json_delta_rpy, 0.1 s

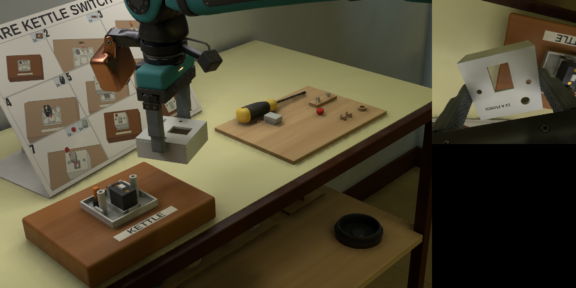R 644 43 128, 0 -1 -100, -38 92 -1, 85. Camera -66 643 577, 64 -62 -46, -72 -70 -5

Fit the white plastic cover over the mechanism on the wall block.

{"arm": {"position": {"x": 1.0, "y": 17.6, "z": -0.2}, "rotation": {"roll": 0.4, "pitch": -0.3, "yaw": -3.9}, "grip": 0.73}}
